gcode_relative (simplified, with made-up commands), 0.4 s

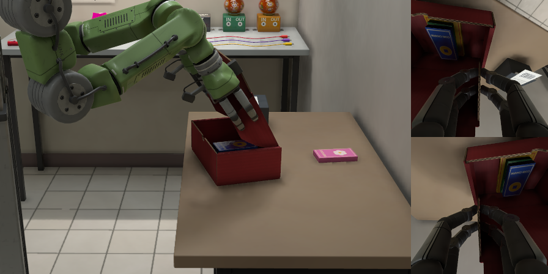R 448 -103 151, 54 -2 -84, 9 100 3, 0, tips 18 -7 146, 18 6 146, -18 7 146, -18 -7 146. L 449 105 150, 54 0 -84, -7 100 -4, 0, tips 18 6 146, 18 -7 146, -18 -7 146, -18 6 146. Base. Camera -12 -1379 625, 26 90 -36, 96 -28 0

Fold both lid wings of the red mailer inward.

T1 G91 G1 X-17.4 Y-1.5 Z-26.4 A-1.6 B-16.5 C1.3 S0.0
T2 G91 G1 X-17.3 Y2.3 Z-26.9 A1.0 B-16.4 C-1.3 S0.5
